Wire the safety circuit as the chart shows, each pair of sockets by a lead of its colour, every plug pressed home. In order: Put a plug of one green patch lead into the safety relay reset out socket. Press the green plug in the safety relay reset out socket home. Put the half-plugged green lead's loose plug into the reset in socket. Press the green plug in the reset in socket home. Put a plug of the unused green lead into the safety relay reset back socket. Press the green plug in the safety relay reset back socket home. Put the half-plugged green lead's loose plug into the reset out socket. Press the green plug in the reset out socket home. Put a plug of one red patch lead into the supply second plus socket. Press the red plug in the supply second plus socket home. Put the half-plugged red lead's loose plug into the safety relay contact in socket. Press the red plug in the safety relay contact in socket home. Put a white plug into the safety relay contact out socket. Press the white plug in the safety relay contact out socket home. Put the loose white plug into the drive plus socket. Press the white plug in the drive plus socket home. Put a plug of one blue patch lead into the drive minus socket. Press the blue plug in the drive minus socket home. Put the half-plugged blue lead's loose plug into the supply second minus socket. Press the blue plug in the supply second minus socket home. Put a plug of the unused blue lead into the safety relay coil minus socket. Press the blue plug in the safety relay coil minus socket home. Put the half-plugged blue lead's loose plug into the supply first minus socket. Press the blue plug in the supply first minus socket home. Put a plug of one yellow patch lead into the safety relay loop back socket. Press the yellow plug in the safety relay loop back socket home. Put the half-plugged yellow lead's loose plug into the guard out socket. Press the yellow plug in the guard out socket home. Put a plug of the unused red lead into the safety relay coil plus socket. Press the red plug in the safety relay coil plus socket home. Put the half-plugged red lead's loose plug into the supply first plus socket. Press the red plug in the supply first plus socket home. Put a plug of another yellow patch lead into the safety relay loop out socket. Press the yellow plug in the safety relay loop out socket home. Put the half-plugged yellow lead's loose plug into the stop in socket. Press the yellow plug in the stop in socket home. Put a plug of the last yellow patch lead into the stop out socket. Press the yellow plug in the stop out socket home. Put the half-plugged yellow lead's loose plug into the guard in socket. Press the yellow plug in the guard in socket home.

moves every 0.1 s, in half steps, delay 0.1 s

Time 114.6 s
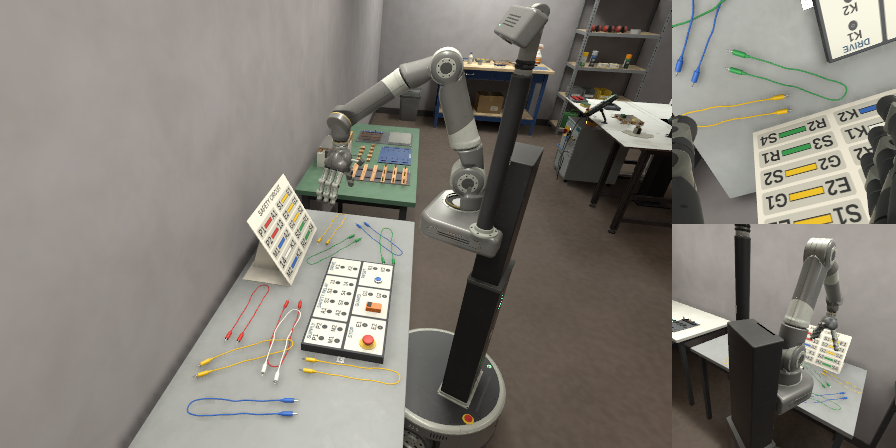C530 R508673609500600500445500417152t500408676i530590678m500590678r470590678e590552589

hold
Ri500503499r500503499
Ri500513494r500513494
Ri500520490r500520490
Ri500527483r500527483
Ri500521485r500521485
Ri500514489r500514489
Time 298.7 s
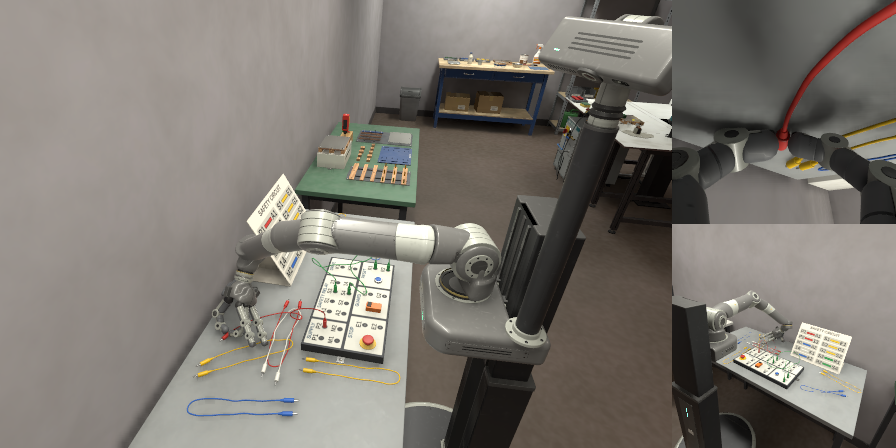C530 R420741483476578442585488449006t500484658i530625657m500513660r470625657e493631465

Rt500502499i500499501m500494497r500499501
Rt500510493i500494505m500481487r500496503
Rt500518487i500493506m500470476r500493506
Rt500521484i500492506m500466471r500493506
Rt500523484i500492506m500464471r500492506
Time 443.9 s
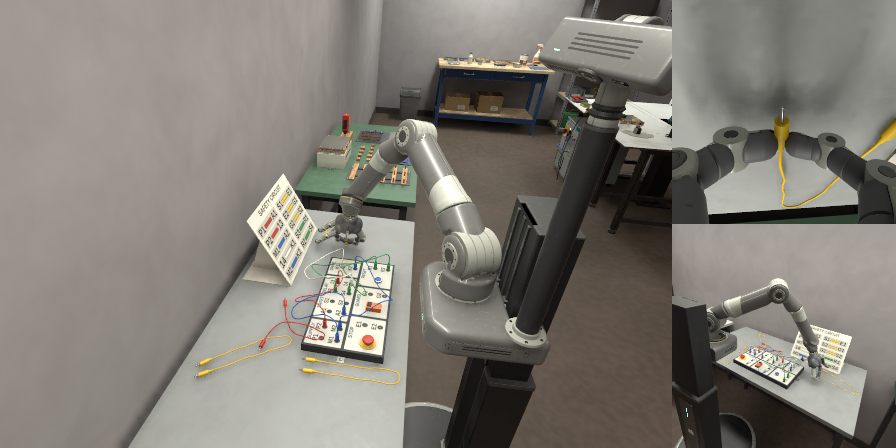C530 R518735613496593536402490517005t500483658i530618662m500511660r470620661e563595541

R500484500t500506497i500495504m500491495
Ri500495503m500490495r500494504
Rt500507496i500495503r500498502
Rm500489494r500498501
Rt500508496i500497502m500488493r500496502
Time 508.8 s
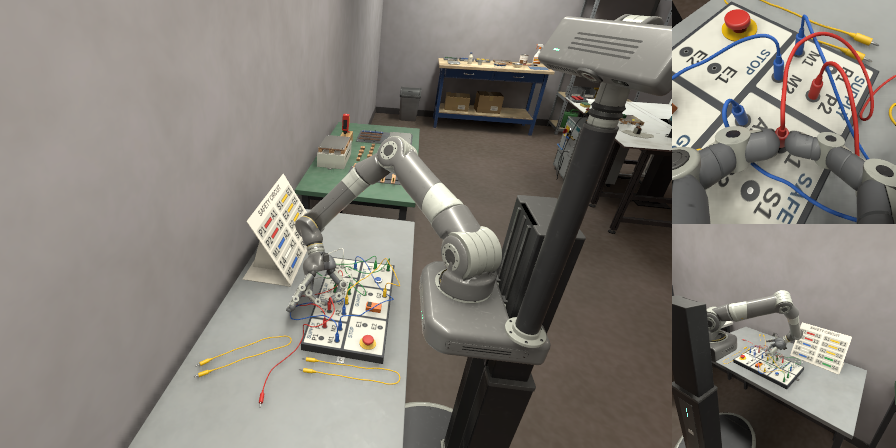C530 R500727505525566429406500467004t500484659i530626655m500511662r470626655e551611545

hold
hold
R502502501
hold
hold
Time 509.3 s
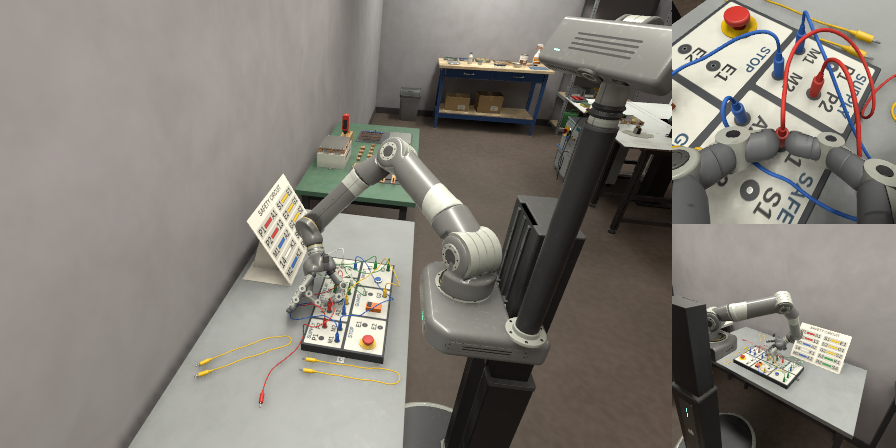C530 R500728506525566429406500467004t500484659i530626655m500511662r470626655e551612545

R500506500
R498508499
hold
hold
R500506500
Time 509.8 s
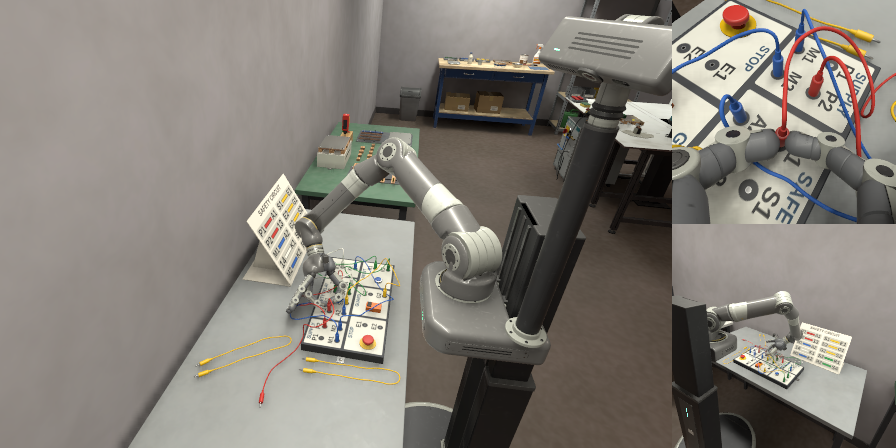C530 R499729506525566429406500467004t500484659i530626655m500511662r470626655e550612545

hold
Rt500500499i500499502m500499497r500499501
Rt500494499m500510497
Rt500493499m500511497
Rt500494499r500499501
Rt500498500m500502501
hold
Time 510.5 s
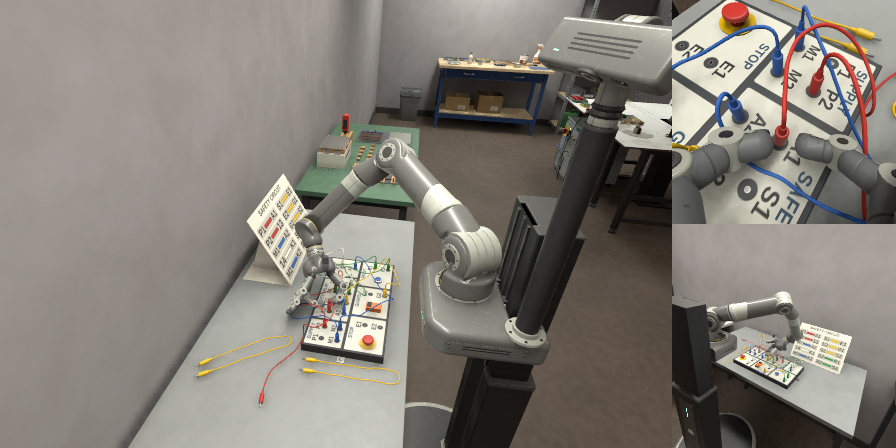C530 R499729505525566429406500467019t500478658i530625657m500520659r470625656e550613545

R500500500504500501500m500498501
R502496501515500505500t500501500
R503492499528500510500
R501490496534500511500e516426472
R500490494534500511500
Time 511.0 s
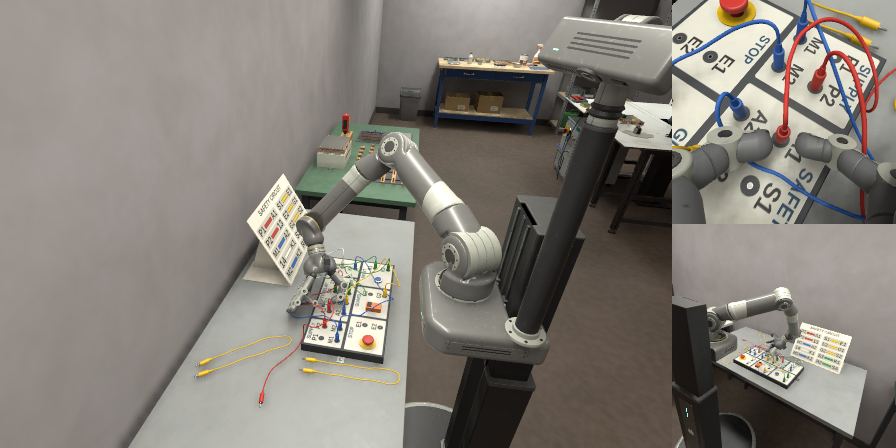C530 R500729506522574437406500467017t500479658i530625657m500519660r470625657e551605542

R501492496533500513500
R501492496535500514500
R501492496536500512500
R501494496534500511500
R501496496534500511500
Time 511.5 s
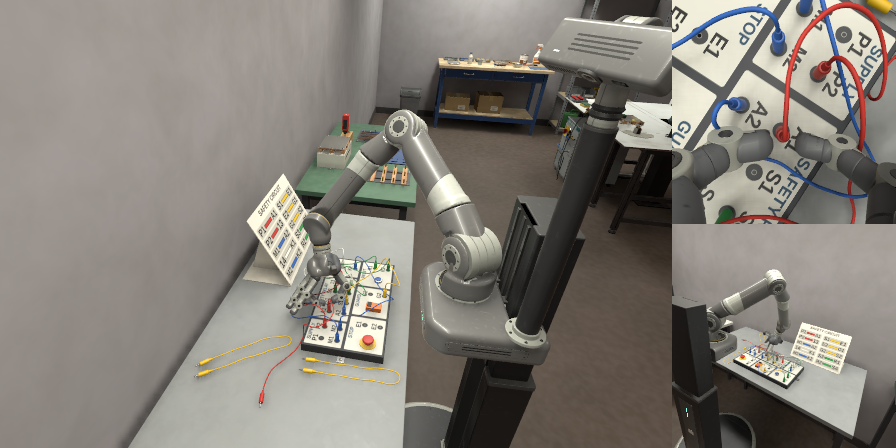C530 R500727505512593465405500467017t500479658i530625657m500519660r470625657e553585530

R501494496536500512500
R501494496536500512500
R502494494534500511500e465452408
R501494496533500509500t500500501e467464415
R501496498529500508500
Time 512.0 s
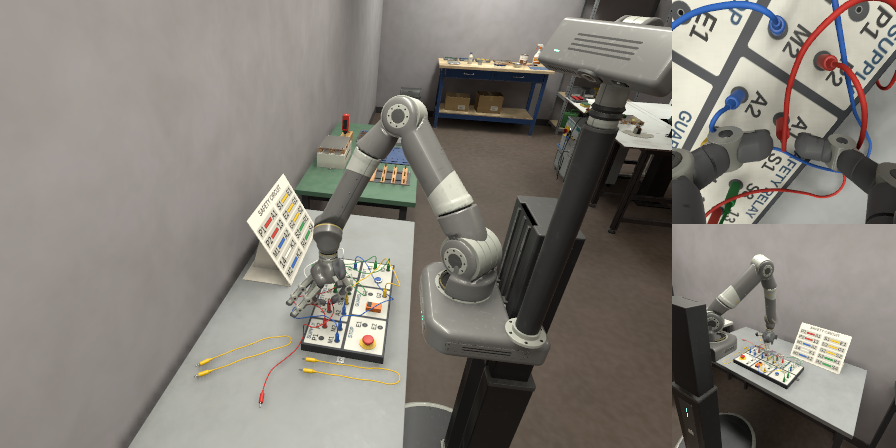C530 R500726505500600500405500468017t500479658i530625657m500519660r470625657e544568504

R501498498523500508500e471482429
hold
hold
R499500502
hold
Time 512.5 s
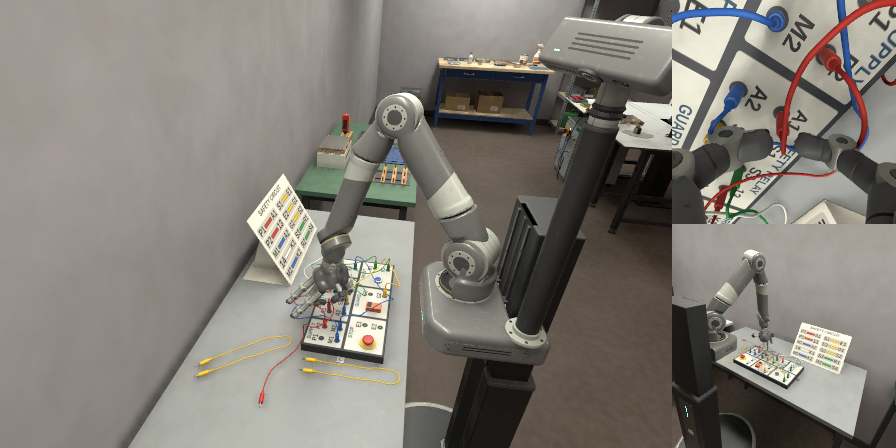C530 R500725505495599513405500468017t500479658i530625657m500519660r470625657e541566495

Rt500500499
hold
Rt500503499m500498500
Rt500505500m500495500
hold
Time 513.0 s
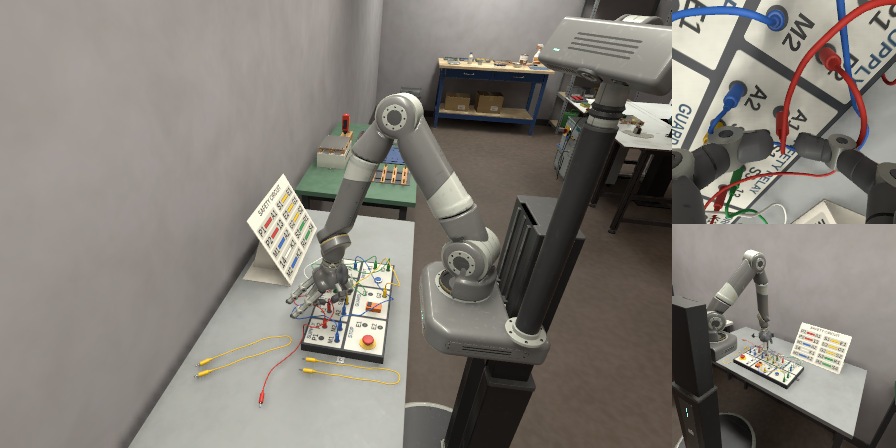C530 R500725505496599513405500468016t500479658i530625657m500519660r470625657e541566495

Rt500504500m500495500
Rt500503500m500495500
Rt500503500m500495500
Rt500504500m500495500
Rt500504500m500495500
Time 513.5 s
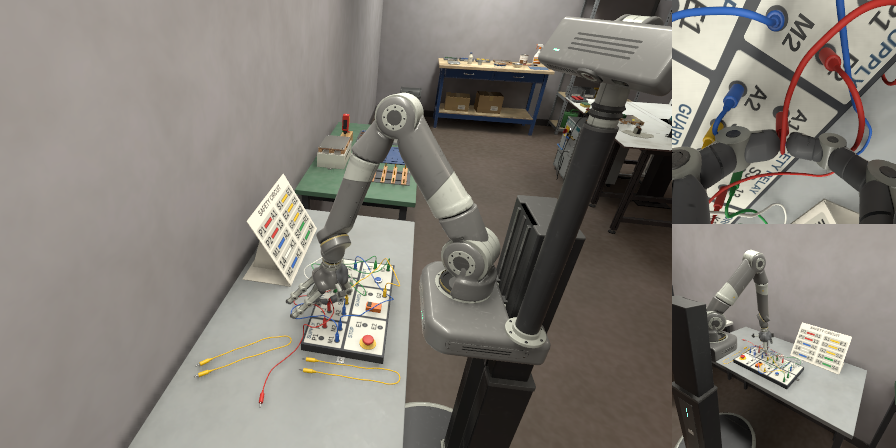C530 R500725505496599513405500468003t500485658i530625657m500511660r470625657e541566495

Rt500502499m500496498
Rt500503497i500498502m500493496r500496503
Ri500497502r500495504
R502506501t500503498i500497502m500494497r500495504
R502512501502502501500t500504498i500498501
R500518500i500497503m500493497r500497502
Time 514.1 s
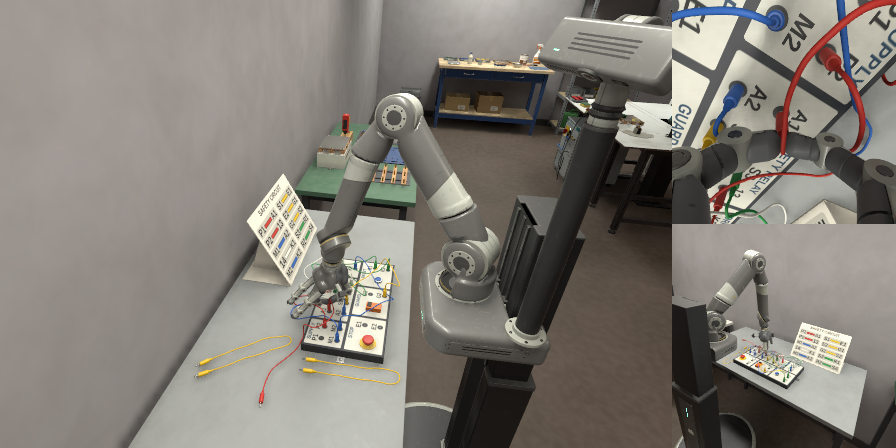C530 R500726505496599513405500468000t500486657i530621660m500510660r470620661e540566494

R500524500t500505498i500496503r500497502
R502528501i500495504m500491496r500498502
R500530500
R500528500t500506499i500498501m500490497r500498502
hold
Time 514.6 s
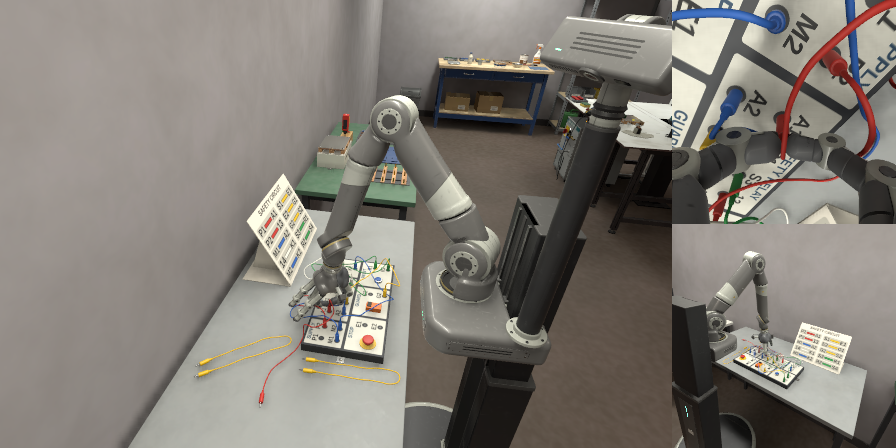C530 R500728505495599514405500469002t500485655i530616664m500511657r470617663e537567493

Rt500507500i500499501m500488497r500497502
hold
Rt500508500i500498501m500487497
R500516500t500505500i500501500m500491498r500501499
R499504502t500498502i500506496m500500501r500507495
R501502503t500492503i500509492m500509503r500510492
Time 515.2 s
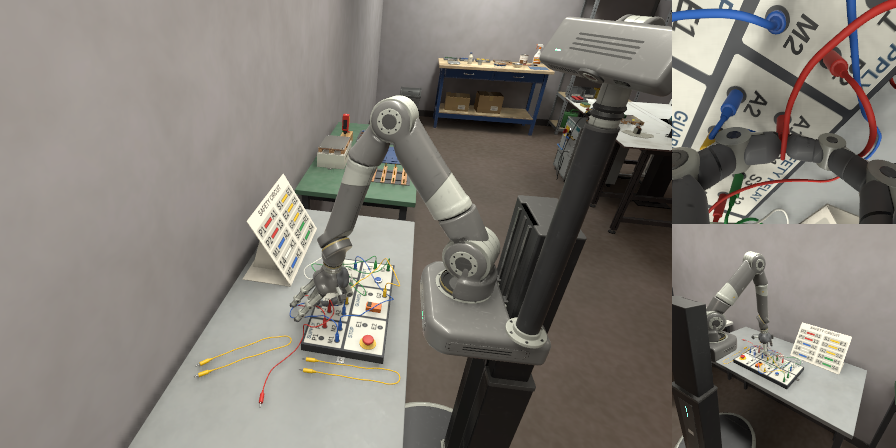C530 R500728505495599514405500469002t500486655i530616664m500511658r470614665e537567494

R502500501502500501500t500490503i500507494m500511503r500509493
R500474500t500490503m500512503
R498442499498502499500t500493502i500505496m500505501
R490434486490504499500t500496501
R477446467480506497500t500500499e551484524
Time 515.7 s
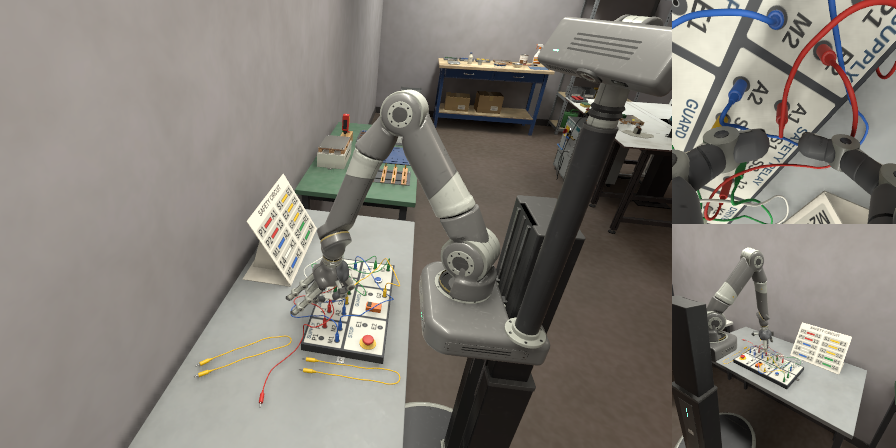C530 R500720504496599513405500470024t500475658i530623658m500522661r470625657e544563494

R463456452473508497500e534496530
R453466433470508496500t500502500i500502498e515512543
R448476423466508495500
R443486420465510497500
R441494417465510499500
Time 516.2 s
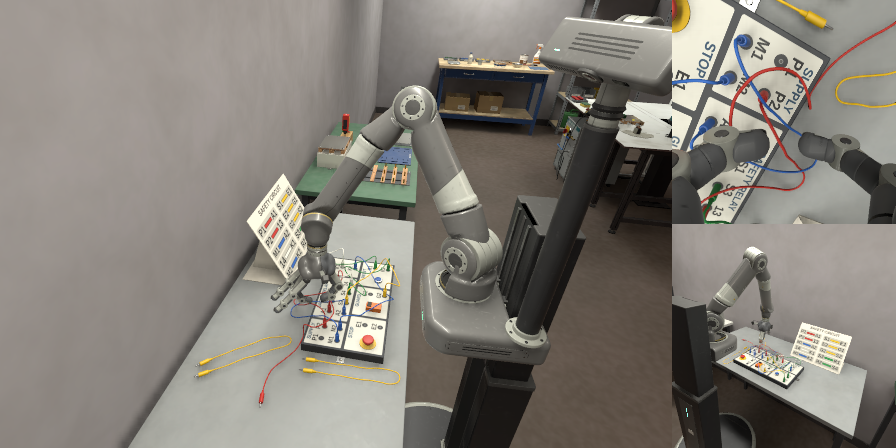C530 R488710487499599488403496477023t500476658i530623659m500522661r470625657e551564502

R442500415465508499500
R443504418464508501500
R443510418464508501500
R443516418464508501500
R443522418465508503500
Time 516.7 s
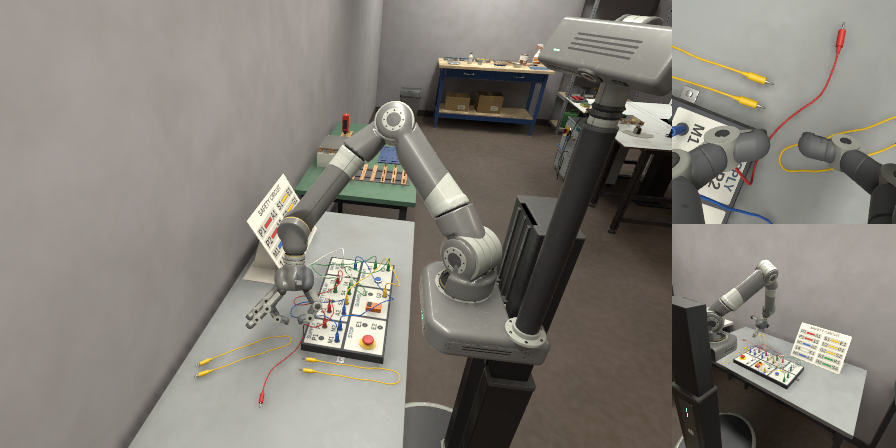C530 R473711463499590457401492487023t500476658i530623659m500522661r470625657e542577515

R445528418465508503500
R446536421465508503500
R451546427465508505500
R459558440467508504500
R469562454471508505500e482630542
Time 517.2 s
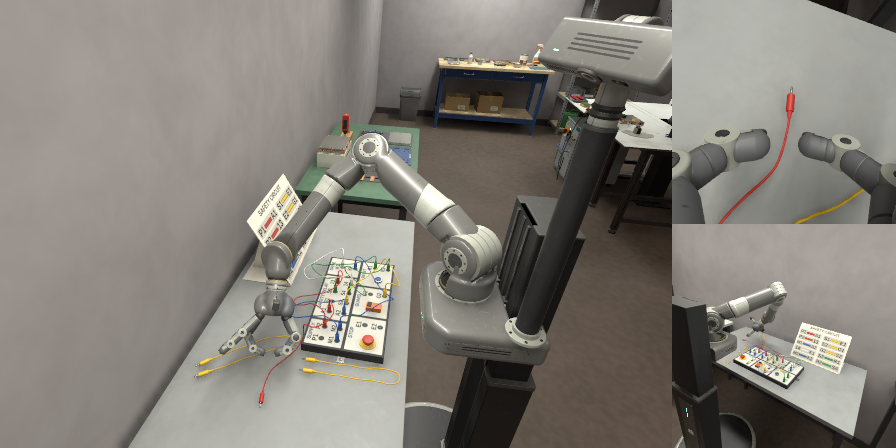C530 R458720442494572431401488496023t500476658i530623659m500522661r470625657e530604527

R482558473477506505500e496614537
R491544489486504504500e506582527
R497524495493502502500e506544515
R501508498497502501500e503514505
hold
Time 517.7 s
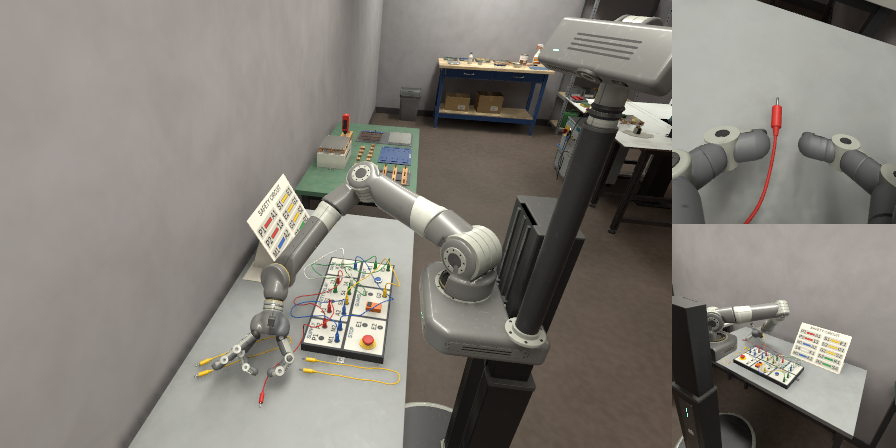C530 R454731436490561422401485501023t500476658i530623659m500522661r470625657e527629534

hold
R499516485
R499530470
R499532466500498500500
R499528472
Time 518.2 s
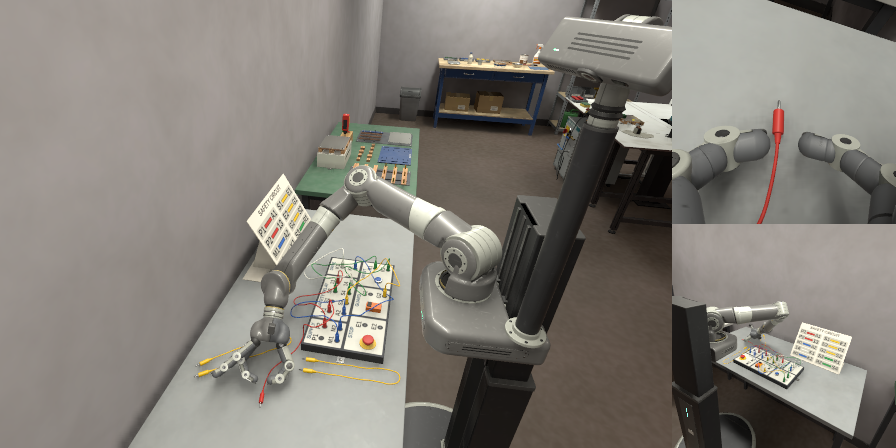C530 R455735432490561422401485501023t500476658i530623659m500522661r470625657e525632533

R501524479
R501518485
R501514492
R501508498
R500506500500500500500
